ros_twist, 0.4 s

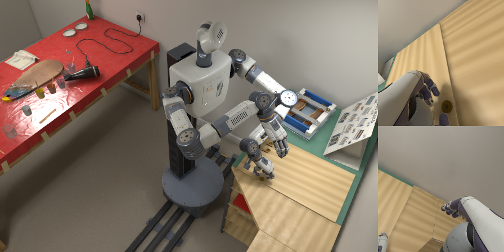R 551 -73 1222, 0 0 -100, 100 0 0, 96, tips 15 -12 123, 21 106 124, 4 106 125, -13 107 122, -28 104 102. L 517 -7 864, 0 1 -100, -90 -44 0, 20, tips 16 -22 106, 17 -72 108, 6 -44 74, -10 -40 66, -22 -40 59. Base. Camera 934 -936 2296, -49 46 -74, 68 73 1

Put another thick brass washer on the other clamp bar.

right_twist: {linear: {x: 0.000, y: 0.000, z: 0.000}, angular: {x: 0.00, y: 0.00, z: 0.00}}
right_gripper: {position: 0.096}
right_thumb: {thumb_x: 0.000, thumb_y: 0.000, thumb_z: 0.000}
right_index: {index_x: 0.000, index_y: 0.000, index_z: 0.000}
right_middle: {middle_x: 0.000, middle_y: 0.000, middle_z: 0.000}
right_ring: {ring_x: 0.000, ring_y: 0.000, ring_z: 0.000}
right_little: {little_x: 0.000, little_y: 0.000, little_z: 0.000}
left_twist: {linear: {x: 0.002, y: 0.000, z: -0.044}, angular: {x: 0.00, y: 0.00, z: 0.00}}
left_gripper: {position: 0.021}
left_thumb: {thumb_x: 0.000, thumb_y: 0.000, thumb_z: 0.000}
left_index: {index_x: 0.000, index_y: 0.000, index_z: 0.000}
left_middle: {middle_x: 0.000, middle_y: 0.000, middle_z: 0.000}
left_ring: {ring_x: 0.000, ring_y: 0.000, ring_z: 0.000}
left_little: {little_x: 0.000, little_y: 0.000, little_z: 0.000}
cmd_vel: {linear: {x: 0.000, y: 0.000}, angular: {z: 0.000}}
